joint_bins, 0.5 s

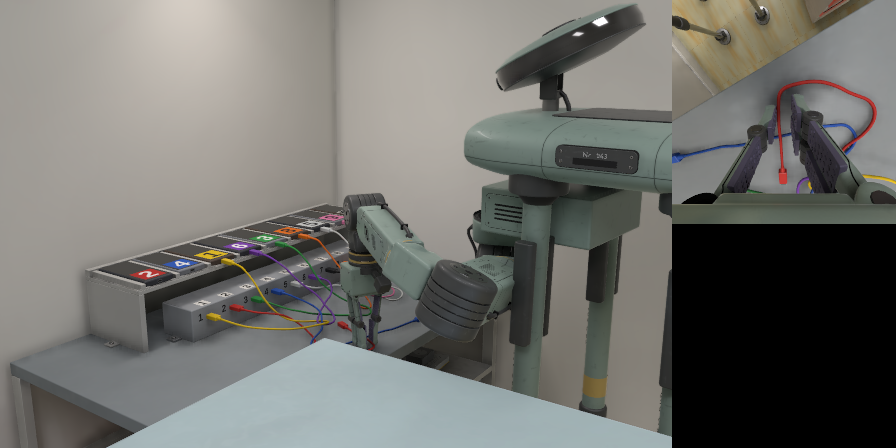R joints -114 97 68 144 -112 -97 -10, 428 172 23, 0 0 -100, 39 92 0, 16. Torso joints 588. Base. Camera -457 1178 570, 67 -70 -23, -73 -69 -2

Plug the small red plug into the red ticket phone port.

141 134 118 120 117 124 127 50 128 128 128 128
